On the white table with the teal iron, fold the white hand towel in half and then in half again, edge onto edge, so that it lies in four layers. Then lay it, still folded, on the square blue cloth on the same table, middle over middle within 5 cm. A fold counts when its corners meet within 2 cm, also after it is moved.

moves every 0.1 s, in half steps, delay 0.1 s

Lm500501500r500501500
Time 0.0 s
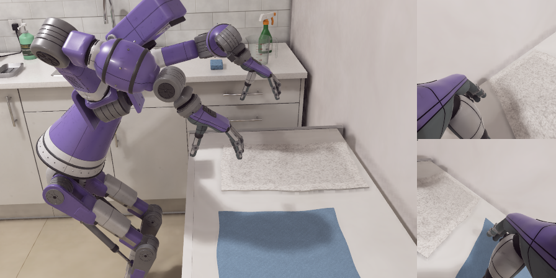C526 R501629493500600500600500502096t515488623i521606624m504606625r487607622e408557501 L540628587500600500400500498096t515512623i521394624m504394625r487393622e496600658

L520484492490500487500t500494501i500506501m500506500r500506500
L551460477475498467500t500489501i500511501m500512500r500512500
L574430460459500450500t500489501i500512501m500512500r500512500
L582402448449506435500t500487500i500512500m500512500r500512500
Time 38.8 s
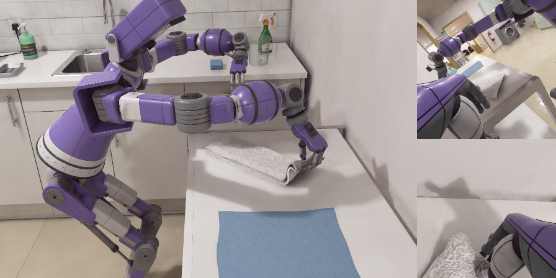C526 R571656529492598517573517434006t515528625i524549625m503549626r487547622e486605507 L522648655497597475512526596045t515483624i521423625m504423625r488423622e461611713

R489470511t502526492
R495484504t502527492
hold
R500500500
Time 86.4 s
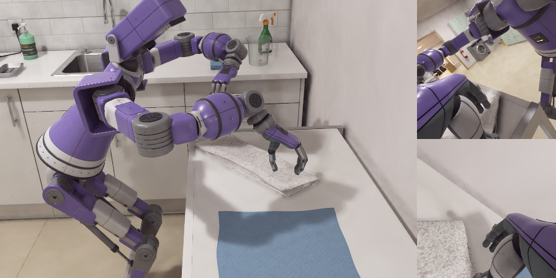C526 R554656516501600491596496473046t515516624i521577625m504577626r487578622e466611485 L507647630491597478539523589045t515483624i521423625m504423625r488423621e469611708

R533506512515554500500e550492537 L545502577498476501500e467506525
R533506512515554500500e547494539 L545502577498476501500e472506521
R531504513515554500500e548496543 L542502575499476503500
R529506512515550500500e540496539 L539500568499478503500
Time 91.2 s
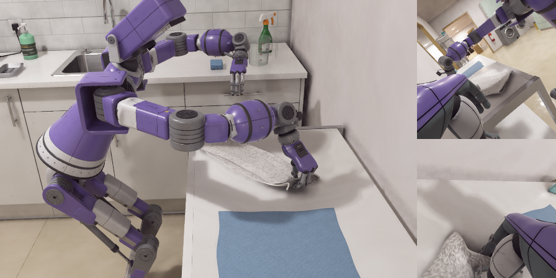C526 R565672521495598518561517422006t517527625i521549625m504547625r487547621e483616500 L522648655497597474512526596045t515483624i521423625m504423625r488423621e462612713

R498494501t501524493e500490500
R495478504t501524493i499489495e497482497
R494462507500500500500
R491452510
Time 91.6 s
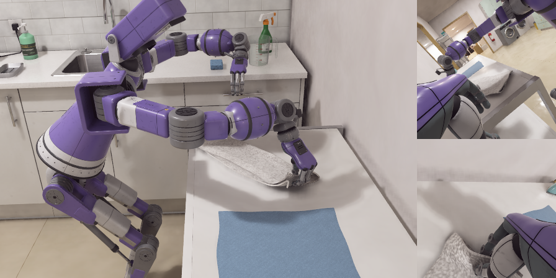C526 R564668522495598518561517422003t517529625i523548625m504547626r487547621e482614500 L522648655496597474512526596045t515483624i521423625m504423625r488423621e462612713

R488446514
R485442517t501524492i496489495
R486444519m501494496
R488450518
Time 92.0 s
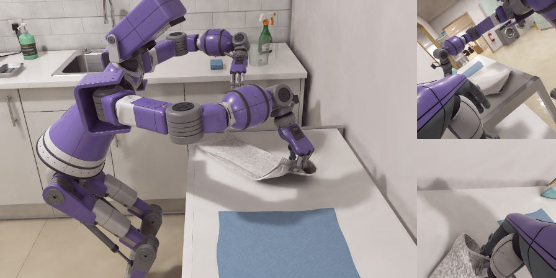C526 R561657525495598518561517422003t515530625i519549625m504547626r487547621e482610500 L522648655497597474512526596045t515483624i521423625m504423625r488423621e462612713

R491468515
R494484507i502487495
hold
hold
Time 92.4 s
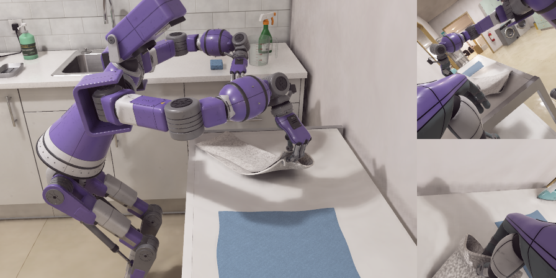C526 R560652527495598518561517422002t515531625i517549625m504547625r487547621e481608500 L522648655497597474512526596045t515483624i521423625m504423625r488423621e462612713

hold
Ri502487495
hold
hold
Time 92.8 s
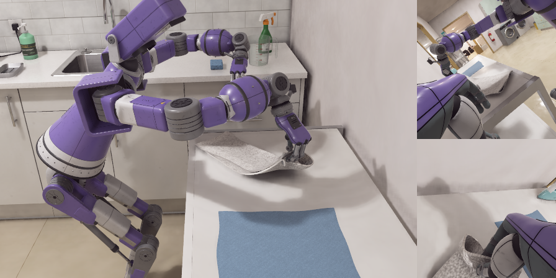C526 R560652527495598518561517422002t515530625i517549625m504547625r487547621e481608500 L522648655497597474512526596045t515483624i521423625m504423625r488423621e462612713

hold
R489494515498500501500
R475488532496500502500e500486500
R457478553492498501500e500478504
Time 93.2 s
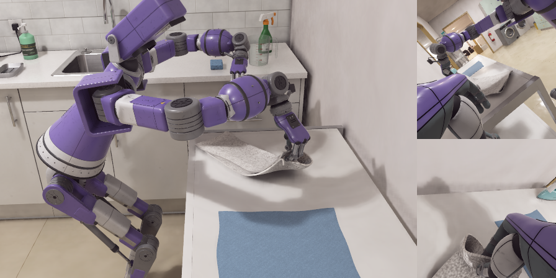C526 R558651530495598517561517422002t515530625i517549625m504547625r487547621e481607500 L522648655496597474512526596045t515483624i521423625m504423625r488423621e462612713

R447474565489498500500
R440474575489498500500
R437472578490500502500
R437478576490500502500e513466527
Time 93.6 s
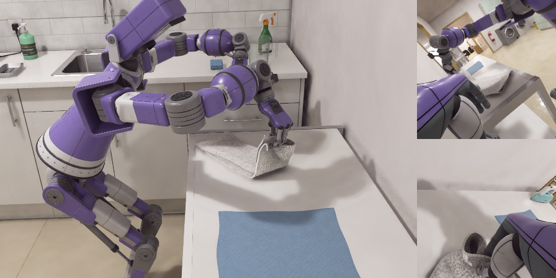C526 R546646544495599509562510422002t515531625i517549625m504547626r487547621e483603503 L522648655496597474512526596045t515483624i521423625m504423625r488423621e462612713

R437484578490498502500e512448534
R437494578490498502500e511436543
R438502576490498502500e512440549
R442512570493500503500e513450553
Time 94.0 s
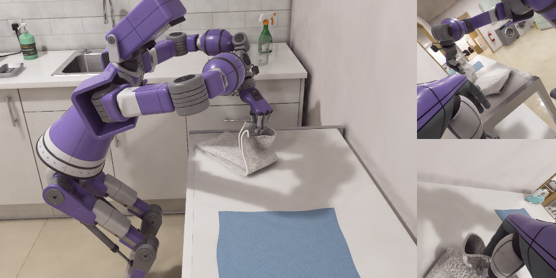C526 R533644559495600502563505422002t515531624i517549625m504547626r487547621e486592511 L522648655497597474512526596045t515483624i521423625m504423625r488423621e462612713

R443520567493500503500e519470555
R444526569494500500500e520472563
R445530566494498500500e518472568
R451530559494498502500t503522493e518484564
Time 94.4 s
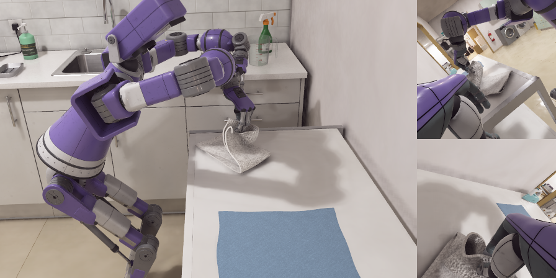C526 R521650573494600497563501422002t515531624i517549625m503548626r487547621e489585524 L522648655497597474512526596045t515483624i521423625m504423625r488423621e462612713

R460530549494500502500e520502552
R467534540e519512544
R472534536e511500541
R474536531e506492541
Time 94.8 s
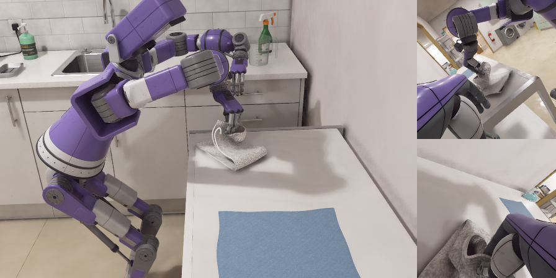C526 R514656582493600494563500422002t514531624i517549625m503548626r487547621e493585534 L522648655496597474512526596045t515483624i521423625m504423625r488423621e462612713

R477536529e507498538
R478536526e510510535
R481534523
R485528517
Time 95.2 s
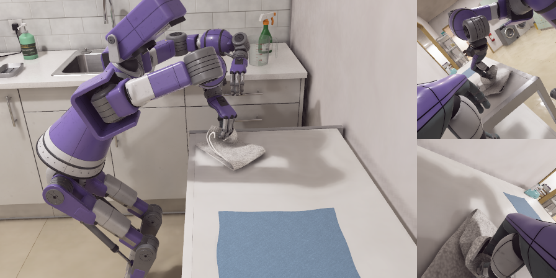C526 R510664587493600494563500422002t515531625i517549625m503548626r487547621e494587541 L522648655496597474512526596045t515483624i521423625m504423625r488423621e462612713

R488522514
R494512507
hold
hold
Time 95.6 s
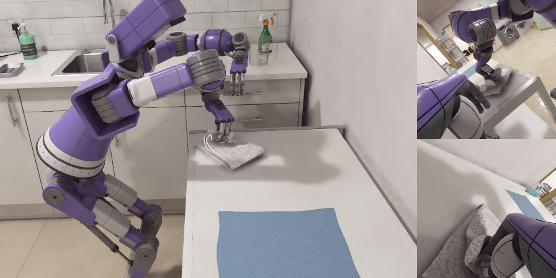C526 R508666589493600494563500422002t515531625i517549625m504548626r487547621e495588544 L522648655497597474512526596045t515483624i521423625m504423625r488423621e462612713

R499500503r500501500
Rt502514495i503496498m500502499r500507501
R497502503t501498499i503511502m500515501r499517502
R494502507t500487500i502524501m500526501r499524501
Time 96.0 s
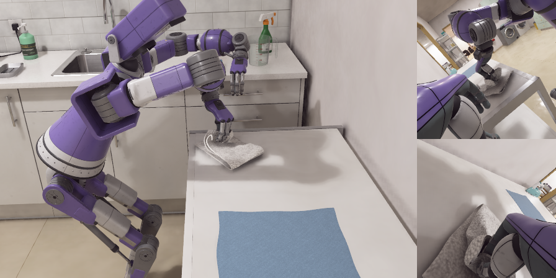C526 R508667589493600494563500422005t516532624i520551625m503552625r487554622e495588544 L522648655497597474512526596045t515483624i521423625m504423625r488423621e462612713

R491500510t499484500i502527500m501523500r500522500
R490500513i501525498m501518498r501514499
R487500516t500495500i502517497m501514497r501508499
R484500520i501511497m500505499
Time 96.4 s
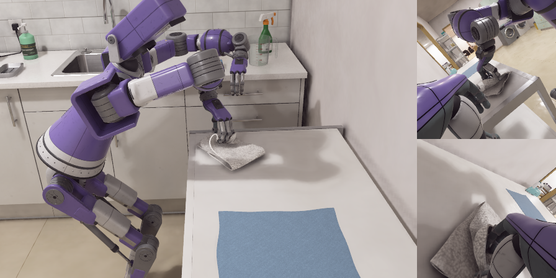C526 R506667592493600494563500422047t515517624i521579624m504578624r487576622e496589547 L522648655497597474512526596045t515483624i521423625m504423625r488423621e462612713

R480500524i501506499m500500501
R477500527i500501500m500496501
R474500530i499494502m500497501
R476500530i499492502
